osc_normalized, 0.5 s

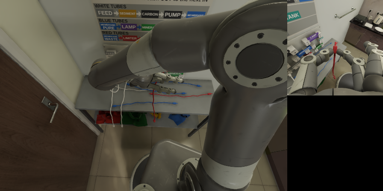R 409 255 1294, 69 -55 -47, -59 -80 7, 7, tips 0 -17 175, 30 95 176, 0 13 178, -30 95 176. Base. Head 22 60. Camera 2 182 1780, 47 19 -86, 37 -93 0

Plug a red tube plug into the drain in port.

[-0.136, 0.469, -0.455, 0.104, 0.227, 0.471, 1.00, 0.000, 0.000, 0.000, 0.000, 0.000, 0.000, 0.000, 0.000, 0.000, 0.000, 0.000, 0.000, 0.000, 0.000, 0.000, 0.000, 0.000]
